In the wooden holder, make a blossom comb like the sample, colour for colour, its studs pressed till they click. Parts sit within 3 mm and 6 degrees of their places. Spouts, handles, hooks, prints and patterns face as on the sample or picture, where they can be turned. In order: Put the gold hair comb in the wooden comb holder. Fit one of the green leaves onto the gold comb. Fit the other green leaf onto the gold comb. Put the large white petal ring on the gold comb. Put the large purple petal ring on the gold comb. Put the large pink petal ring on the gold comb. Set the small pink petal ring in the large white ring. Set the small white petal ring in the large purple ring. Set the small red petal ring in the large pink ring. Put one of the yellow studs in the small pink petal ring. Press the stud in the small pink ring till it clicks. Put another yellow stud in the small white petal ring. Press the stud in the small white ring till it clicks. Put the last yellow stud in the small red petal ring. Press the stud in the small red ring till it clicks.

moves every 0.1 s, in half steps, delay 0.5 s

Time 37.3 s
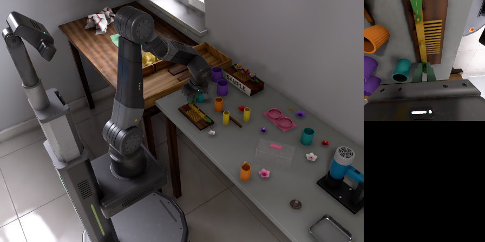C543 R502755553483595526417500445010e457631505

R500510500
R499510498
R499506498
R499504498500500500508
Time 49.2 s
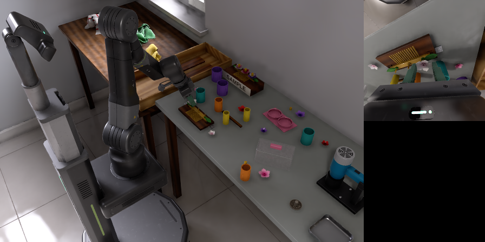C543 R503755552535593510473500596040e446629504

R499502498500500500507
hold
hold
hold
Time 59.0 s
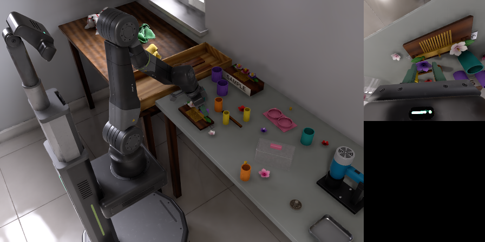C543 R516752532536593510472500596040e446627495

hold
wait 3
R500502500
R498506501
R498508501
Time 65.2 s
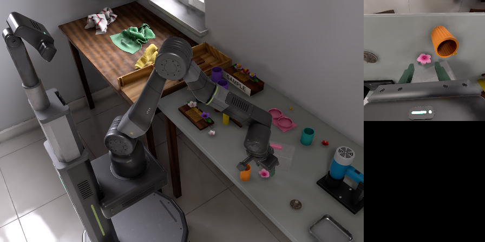C543 R569758453527594521438500578054e489642469

R498524501
R497516500
hold
R498500501
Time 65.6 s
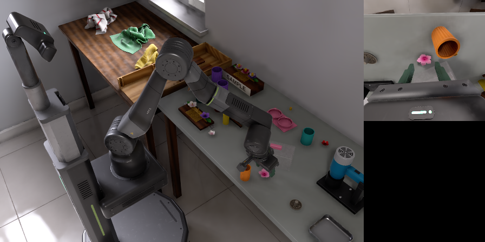C543 R569760452527594521439500579054e491642469

R498498501500500500483
hold
hold
hold
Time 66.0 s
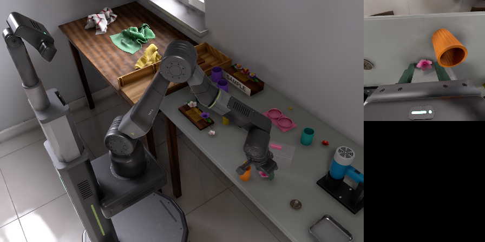C543 R569765452527594521440500580054e493644469

hold
hold
R498484501500502500495
R498464501500504500500
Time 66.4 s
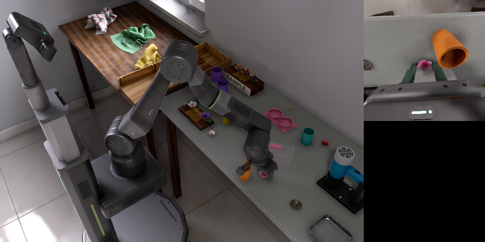C543 R569765452527594521440500580041e493644469

R497436500500512500500
R497414503500518500500
R485406520500522500500
R472414541500524500500
R456444565499524498500
R444476580500524500500
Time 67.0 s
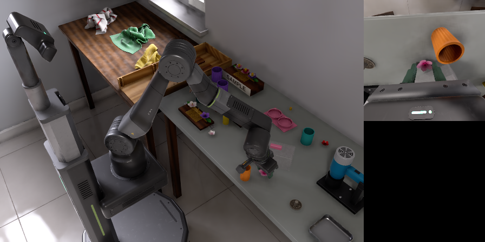C543 R569761453527594520441500581040e491643469

R441496588500524500500
R439504589500526500500
R438506591500526500500
R438506591501524502500
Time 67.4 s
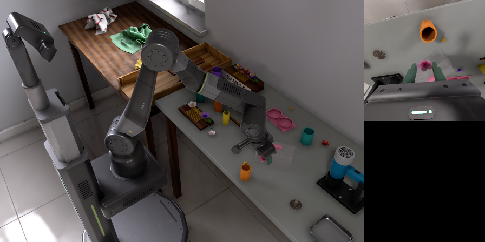C543 R566741458531594515457500590040e473633477

R438508591501524502500
R438508591500526500500
R436506589502526499500
R438506588503526500500
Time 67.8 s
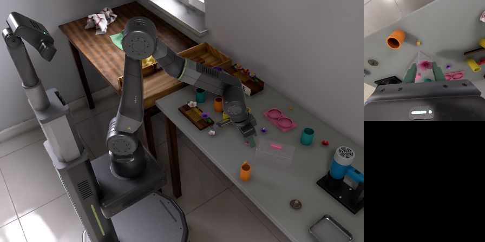C543 R554740475533594509472501596040e462629483

R438508588503524500500
R439508589501524502500
R439508589501526502500
R439508589501526502500
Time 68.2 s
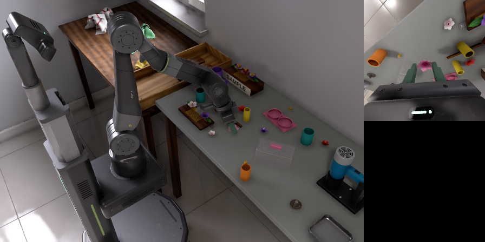C543 R539742497534594501493501600040e449627488

R439510587501526502500
R442512584501524502500
R451522572501520502500
R462530555501516502500
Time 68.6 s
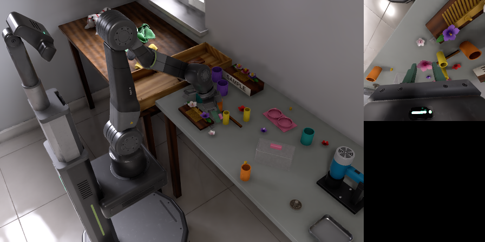C543 R526744516534594496511501599040e445626491

R479530531501510502500
R490524513
R497514503
hold
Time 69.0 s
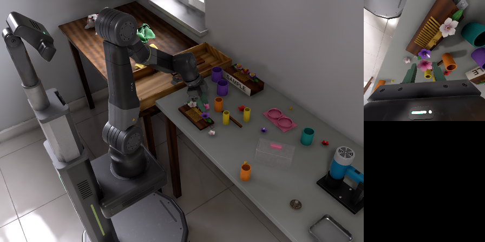C543 R515746533533594490527501596040e445627496

hold
hold
hold
hold
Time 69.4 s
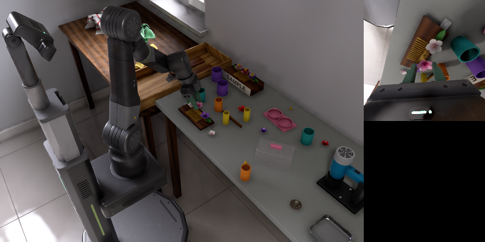C543 R509752541532594488534501594040e448629505

R502500499
R503500497
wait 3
R499502498
R499506498
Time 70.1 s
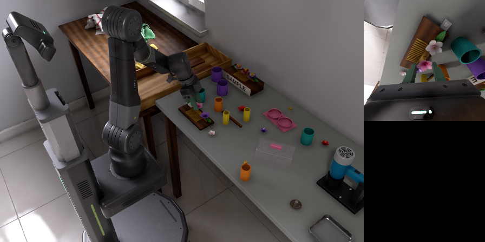C543 R509752541532594488534500594040e448629505

R499508498
R499508498
R500508497
R500508497
R500510500
R500510500
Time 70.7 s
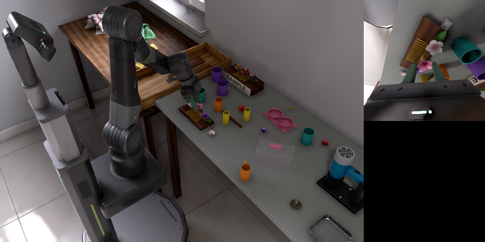C543 R510753541532594488534500594040e448629505

R499510498
R499510498
R500508500
R500504500502500499510
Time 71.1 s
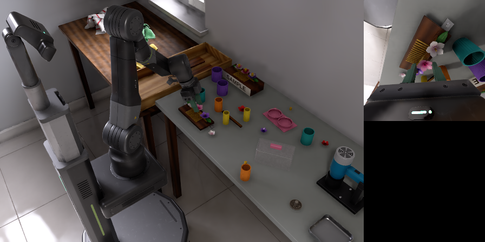C543 R510755541531594488534500594040e450630507

R499502498500500500507
R499500498500500500500
hold
hold
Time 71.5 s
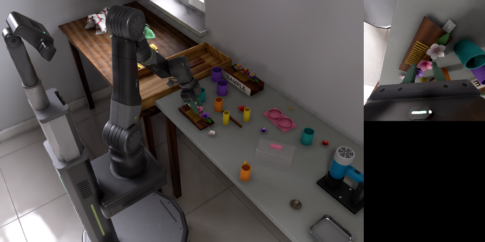C543 R509757541532594488534501594040e450630508

hold
R502486499
R501468502500498500494
R507448518500492500500
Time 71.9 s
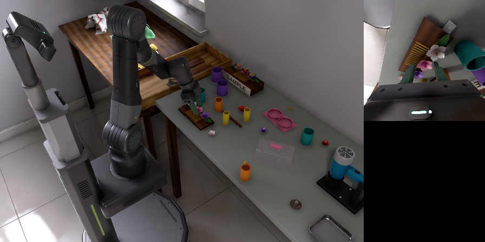C543 R509758541532594488534500594047e451630509

R517438536500484500500
R530452564500480500500
R540472586500476500500
R545492598500476500500
R542504598500476500500
